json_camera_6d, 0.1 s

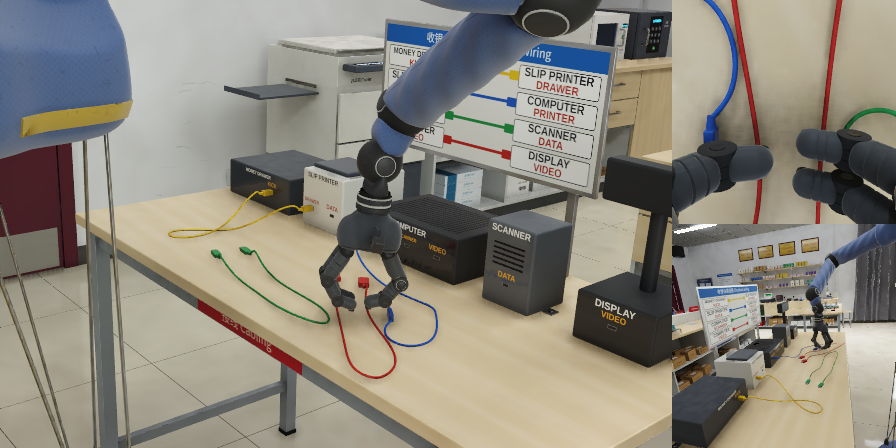R 41 144 1510, -12 95 30, -99 -9 -12, 14, tips 0 -19 159, 15 17 160, -15 17 160. Base. Camera 1426, 4 -95 -31
{"arm": {"position": [0.041, 0.144, 1.510], "rotation": [0.083, 0.309, -0.947, -0.989, -0.091, -0.116], "gripper": 0.014, "thumb": [0.000, -0.019, 0.159], "index": [0.015, 0.017, 0.160], "middle": [-0.015, 0.017, 0.160]}, "base": [0.000, 0.000, 0.000]}

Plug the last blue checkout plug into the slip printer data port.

{"arm": {"position": [0.039, 0.158, 1.511], "rotation": [0.074, 0.317, -0.946, -0.987, -0.111, -0.114], "gripper": 0.014, "thumb": [0.000, -0.019, 0.158], "index": [0.015, 0.018, 0.160], "middle": [-0.015, 0.017, 0.160]}, "base": [0.000, 0.000, 0.000]}
